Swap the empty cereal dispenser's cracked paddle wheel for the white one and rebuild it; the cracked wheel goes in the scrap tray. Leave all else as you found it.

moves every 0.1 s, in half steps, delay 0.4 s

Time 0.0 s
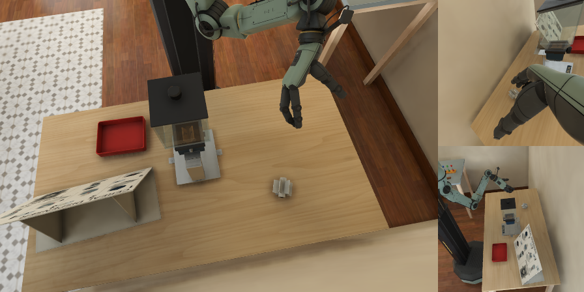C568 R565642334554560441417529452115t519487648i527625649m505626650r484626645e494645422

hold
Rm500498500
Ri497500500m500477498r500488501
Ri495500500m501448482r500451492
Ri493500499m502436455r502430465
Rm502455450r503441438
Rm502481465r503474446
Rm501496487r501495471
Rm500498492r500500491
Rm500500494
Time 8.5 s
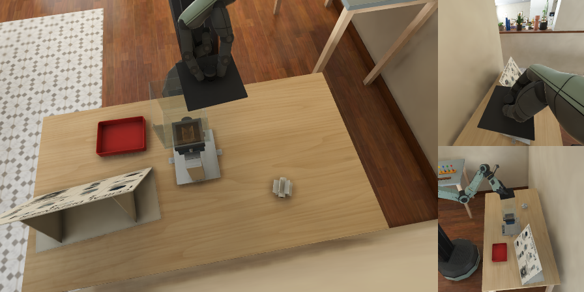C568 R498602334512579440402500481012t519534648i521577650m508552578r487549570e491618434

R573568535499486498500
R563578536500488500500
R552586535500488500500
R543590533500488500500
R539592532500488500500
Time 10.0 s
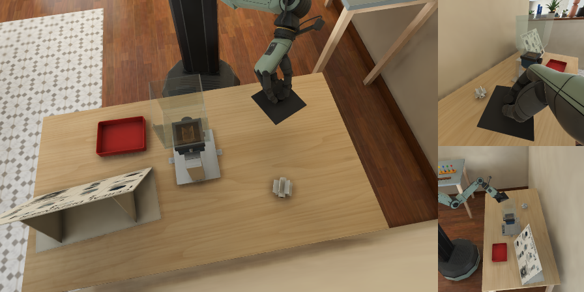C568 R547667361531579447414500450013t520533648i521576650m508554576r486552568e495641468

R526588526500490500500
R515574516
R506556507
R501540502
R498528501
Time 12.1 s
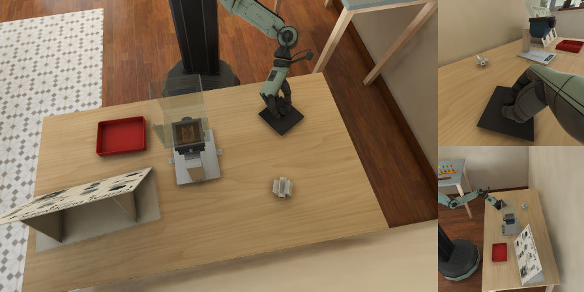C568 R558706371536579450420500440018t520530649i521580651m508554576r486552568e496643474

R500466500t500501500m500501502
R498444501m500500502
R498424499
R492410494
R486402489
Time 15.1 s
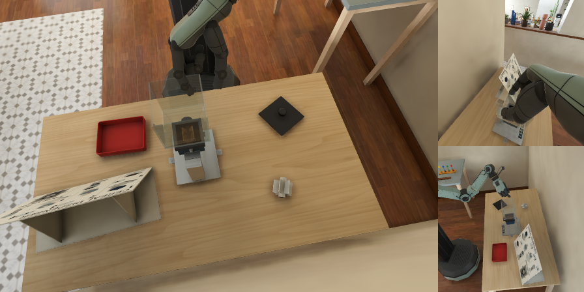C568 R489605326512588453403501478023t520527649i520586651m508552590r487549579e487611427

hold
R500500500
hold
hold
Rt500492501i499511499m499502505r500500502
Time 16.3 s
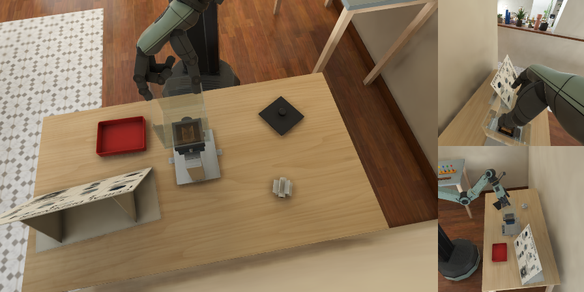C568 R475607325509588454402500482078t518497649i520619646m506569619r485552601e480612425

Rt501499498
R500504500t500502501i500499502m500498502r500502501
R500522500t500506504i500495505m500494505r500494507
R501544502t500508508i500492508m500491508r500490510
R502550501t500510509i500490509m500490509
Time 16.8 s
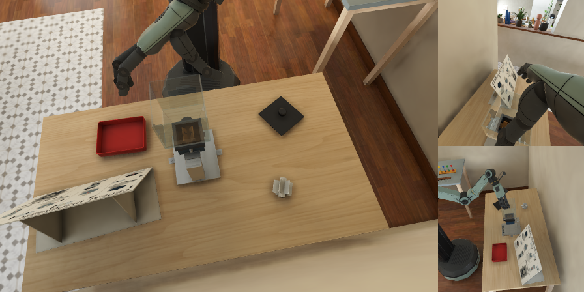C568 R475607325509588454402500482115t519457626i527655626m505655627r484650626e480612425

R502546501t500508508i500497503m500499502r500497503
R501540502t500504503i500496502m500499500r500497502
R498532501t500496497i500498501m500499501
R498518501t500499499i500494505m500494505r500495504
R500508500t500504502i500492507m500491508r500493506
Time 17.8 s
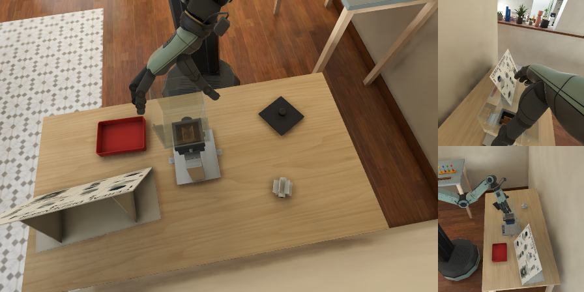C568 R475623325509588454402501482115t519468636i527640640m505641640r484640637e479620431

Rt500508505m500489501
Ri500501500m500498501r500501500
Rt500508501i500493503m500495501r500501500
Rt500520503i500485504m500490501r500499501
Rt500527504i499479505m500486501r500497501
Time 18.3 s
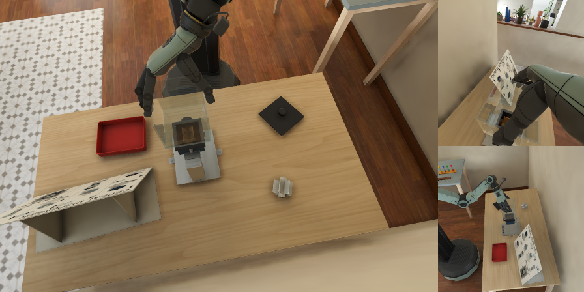C568 R475622325509588454402500482115t519479643i527627648m505624649r484625645e479619431

R502500499500500500500m500486501
R502488499t500525504i499481505m500484501r500496501
R502472501r500498501
R511454507r500494502
R524444516500498500500
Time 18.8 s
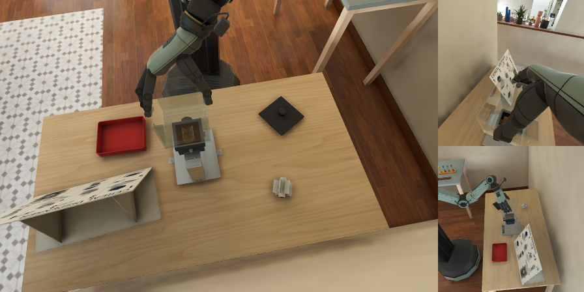C568 R475622325508588454402500482115t520485645i528626648m505625649r484628644e479620431

R550458533500496500500
R575480549500494500500t498525504r501497501
R587502553500492500500
R585518554500490500500
R580532551500490500500t497525504
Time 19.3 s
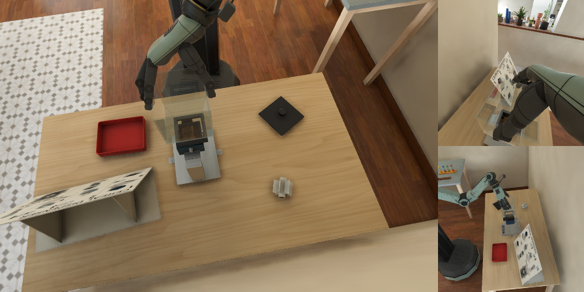C568 R478614327508588454402500482115t521484645i527627648m505624650r484625645e481617429

R573544547502488499500
R564558541502488499500
R557572537500488500500
R546582530500490500500
R536590523502492499500
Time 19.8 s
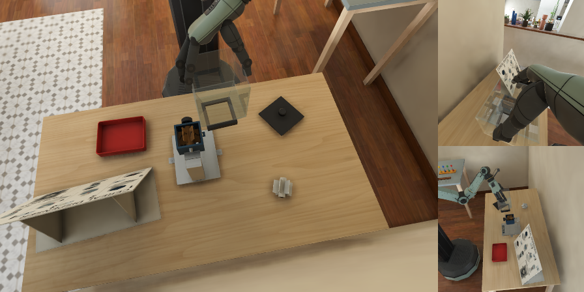C568 R500616341512588454403499474115t520484645i527626648m505623650r484625646e492622438

R524594516501494498500
R516596512t497525504m502485501r500497501
R509594510500500500500
R504586507
R503568503
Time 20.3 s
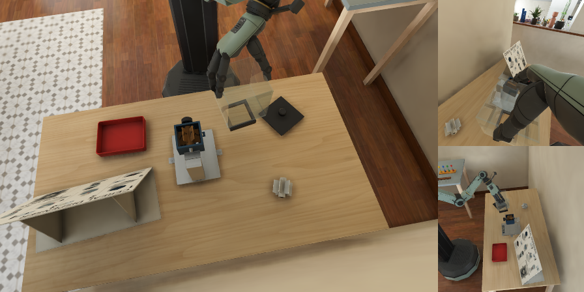C568 R516638350516588456407499464115t520484645i527626648m505623650r484625646e493633451

R501550502
R499536502
R499526502
R501512502
hold
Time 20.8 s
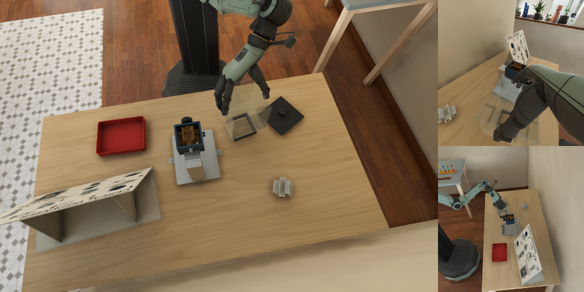C568 R518662351517588456407499464115t519484645i527626649m505624650r484625646e489639459

R500502500
hold
R500504500t498519504i500486504m501488501r500498501
R500502500t499506501i500495501m500496500r500499500
Rt500499500i499500500m500501500r500501500
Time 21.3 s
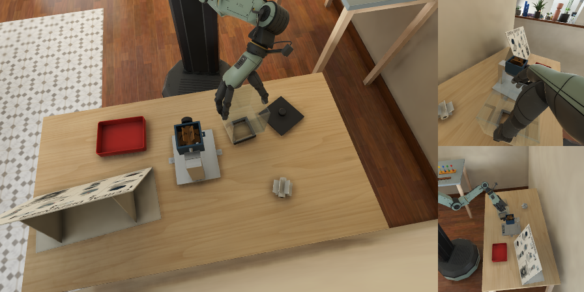C568 R518668352517588456407499464115t519484645i527626649m505624650r484625646e488640461

Ri500500499
R499500498t500499499i500500499r500501500
Rt500500499i500500499m500501500
Rt500498498i500503499m500503499r500502498
Rt500493496i500508496m500509495r500509495
Rt502489494i500511493m500512492r500513491
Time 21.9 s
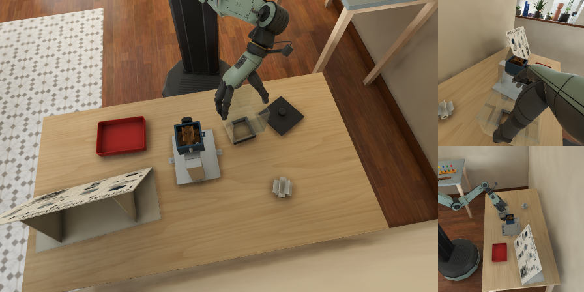C568 R518669352517588456407500463115t519481644i528628647m505626650r484628645e488640461

Rt503491495i500510494m500512492r500512492
Rt499496497i500506496r500506495
R500496500
R500480500t498501500m500501499
R500464500
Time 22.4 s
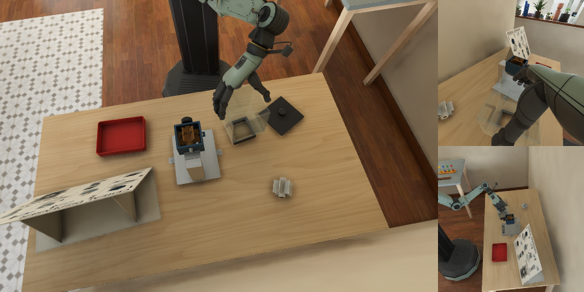C568 R518669352517588456407500463115t521472639i528637642m505636644r484638638e488640460

R500454500
R500456500
R500464500
R500476500
R500488500
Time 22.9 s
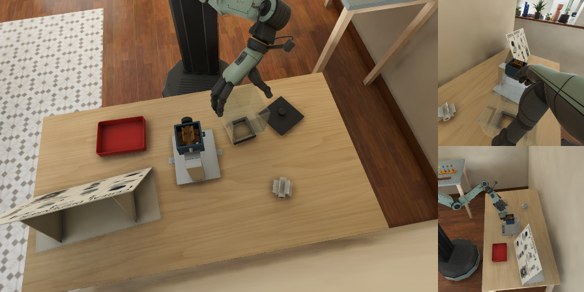C568 R518663352517588456407500463115t519471638i528641639m505641640r484642635e489640460

hold
hold
hold
Rt500502502i498498502m500489502r500497501
Rt501506505i496493505m500456499r499475504
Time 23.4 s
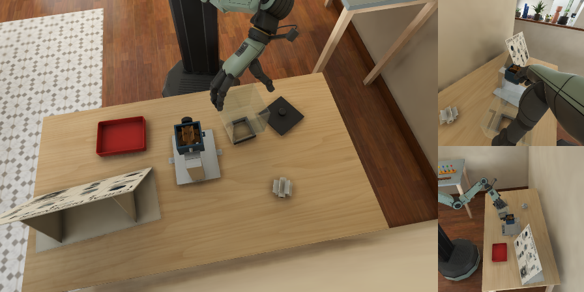C568 R518656352517588456407500464115t519471638i528641639m505641640r484642635e490638458

Rt499512508i493488508m501424474r500425488
Rt500514508i494487507m502431457r502415456
Rt503510505m505461460r504442447
Rt501505502m503487479r502481463
Rm500496488r501497483
Rr501499492
R494498500499500498500t499507501i500498501m500500495
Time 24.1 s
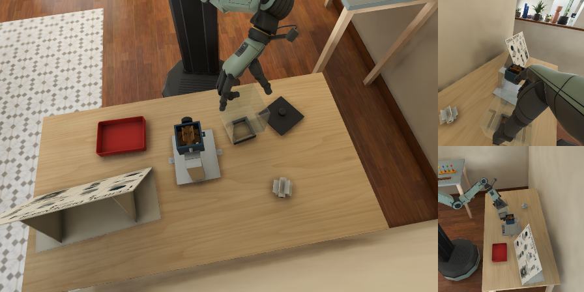C568 R518656352517588456407500464097t519482645i521630647m506565616r484567622e490638458

R472494496500502494500t500510501i500495501r500500498
R448490493500506487500t500512501i500491502
R422486490501510481500t500511500i500491500
R403484489501512477500t500511500i500493499
R396488487503512474500t500511500
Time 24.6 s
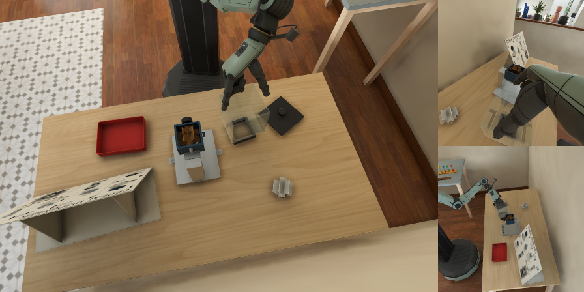C568 R518656352517588456407500464081t520489648i520625648m508553590r487548580e490638458

R398494487505512474500t500511500i500495499
R400502488503512474500t499511500i499493500
R405510489502512479500t499510500i499490500
R416520490501510483500t500510500i500489500
R431524491500508485500t500502500i500489500
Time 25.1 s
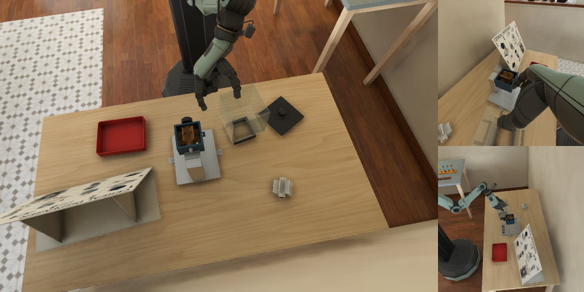C568 R497652349530584455406518472055t520507649i520609650m508553590r487548580e478641457

R451526496501506489500t500501500i500490500
R470520496500504494500t500502500i500495500
R487512500i500496500
R498504501t501504499i501495499m500500499
R500500500t501512498i502485498m500500497r500500497
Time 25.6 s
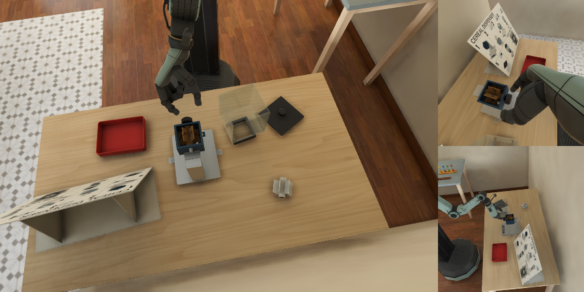C568 R473656346542578453409538482033t519522649i519595650m508553590r487548580e465644457

Rt500501500i500498500m500500501r500501500
R500504500t499497501i499504501m500500501r500500501
R505520494502502499500m500500502
R508536491
R510540491t500499500
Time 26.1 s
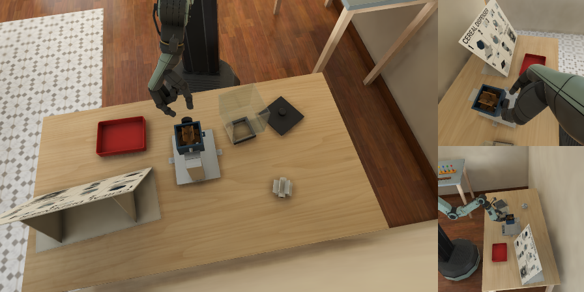C568 R469659345543577452410540483022t520527648i520584649m508553588r486548579e462644458

R508536491i500501500
R507530494
R507524496t500503500i500497500
R503514497t500507500i500493500
R501504498t500510500i500490500
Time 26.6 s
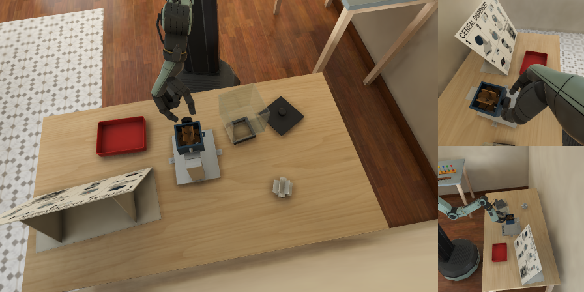C568 R470665344543577453410541484027t519524649i520588650m508553590r487548580e463644458

Rt500510500
Rt501500500i500498500
Rt501506498i501491498m500500498r500500498
Rt502514496i503484495m500499496r500500496
Rt501519495i503480494
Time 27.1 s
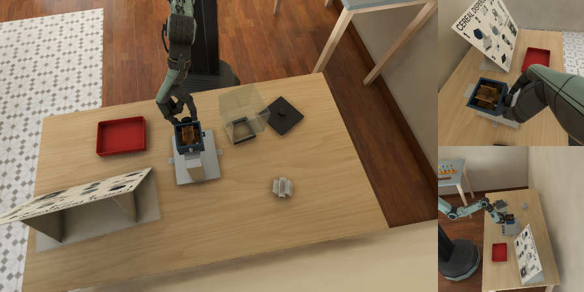C568 R471671342543577453410541484018t519530649i520582650m508553590r487548580e463645459

Rt502519495i503482495m500500496r500500496
R499500502t502520495i503481495m500500496r500500497
R500500508498500509500m500500496r500500497
R500498515497500518500m500500496r500501497
R501498523495500525500
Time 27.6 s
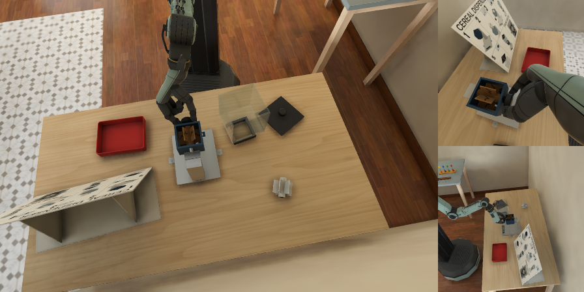C568 R471671342543577453410541484016t519531649i520580650m508552586r487548576e463645459

R502498529493500531500m500500496r500501497
R501500531493500533500
R501500531493500533500m500501497r500501497
R500500529493500533500
R501502531495500531500
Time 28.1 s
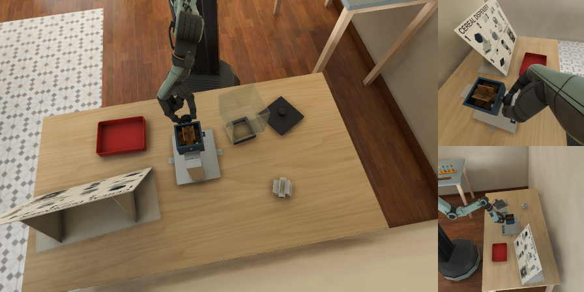C568 R471671345534580451406529484016t519531649i521580650m508552580r487549572e465646462

R498500542495500525500m500501499r500501499
R493500554496500516500
R489502568498500507500
R488514570
R491548548
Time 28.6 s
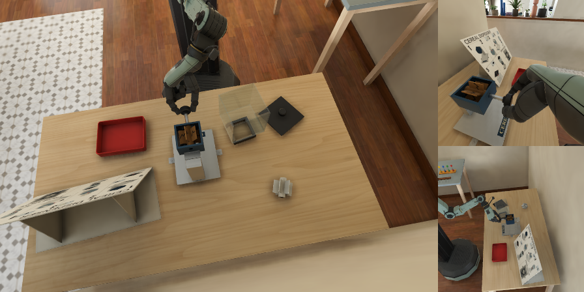C568 R470671354507584446402497482016t520531649i521580650m508553577r486550568e468650472

R496580522
R499596504
R499598498
R499592498
R500582500
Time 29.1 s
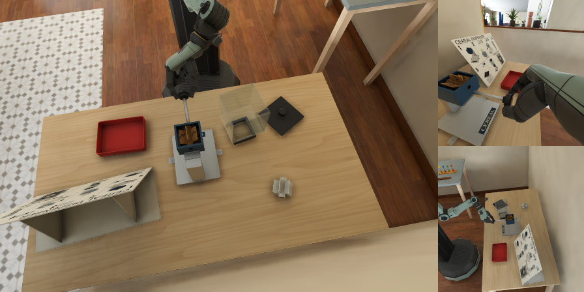C568 R467675370501583444402490483017t519531649i521580650m508554576r486551567e464655488

R500564500
R500546500
R500534500t503520495i502482495
R500526500
hold
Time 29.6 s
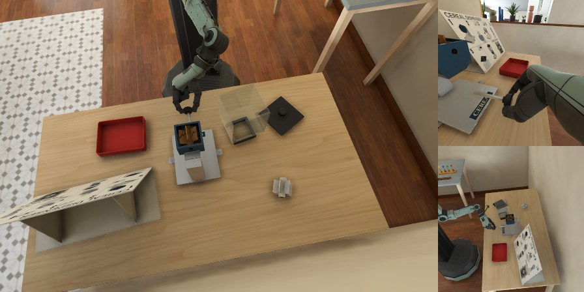C568 R467701370501583444402490483017t519531649i521580650m508554576r486551567e463655490

R501502502
hold
hold
R500500500t502514497i502487497
Rt500504499i500496499
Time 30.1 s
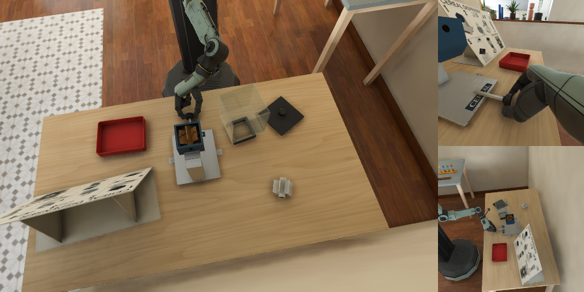C568 R467710370501583444402490483017t520531649i520580650m508554576r486551567e463655490

Rt500499500i500501500
hold
Rt500499500
Ri500501500
Rt500497500i500503500
R500498500t500493500i499507500m500499504r500499504
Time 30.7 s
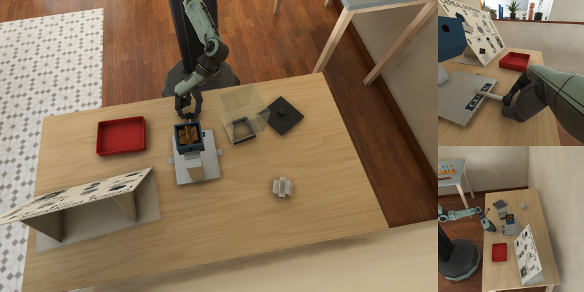C568 R467710370501583444402490483019t520530649i520581650m508554576r486551567e463655490

Rm500498508r500499506
Rt500497500m500498509r500499506
Rm500500507r500499506
R500496500m500501506r500499506
R500480500m500500503r500499505
